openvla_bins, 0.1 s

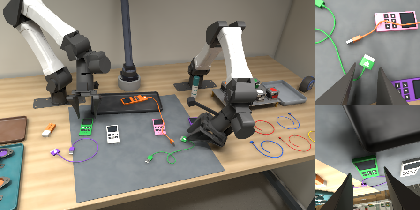R -254 37 988, 0 100 1, 99 0 10, 56. L 109 99 938, -58 63 52, 16 -54 82, 40. Camera 642, 6 -82 -57

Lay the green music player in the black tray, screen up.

128 130 130 128 128 129 190 126 128 127 127 139 135 135
